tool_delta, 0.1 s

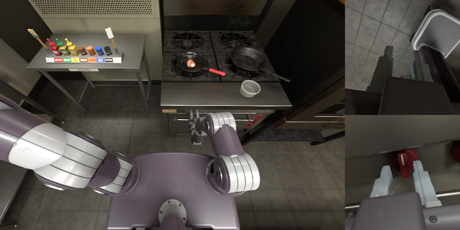R 164 863 526, 0 -1 100, 100 -1 0, 32. L -455 616 161, 0 100 0, 97 0 26, 27. Base. Head 0 60. Camera 1689, 0 87 50, 100 0 0

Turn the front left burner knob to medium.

R501502514500499500497 L500500500 B500500500
